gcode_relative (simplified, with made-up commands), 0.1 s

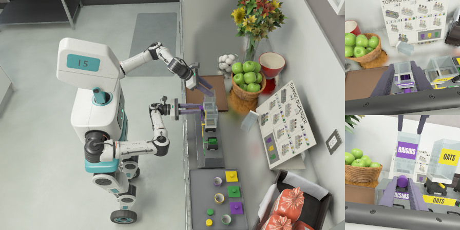R 556 113 1061, 100 0 0, 0 -100 0, 29. L 612 112 1209, 70 -1 -71, -1 -100 0, 45. Base. Camera 435 -870 2283, -2 61 -79, 100 -2 -4

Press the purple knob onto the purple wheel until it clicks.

T1 G91 G1 X0.0 Y0.0 Z0.0 A0.0 B0.0 C0.0 S1.0
T2 G91 G1 X0.6 Y-0.2 Z-3.1
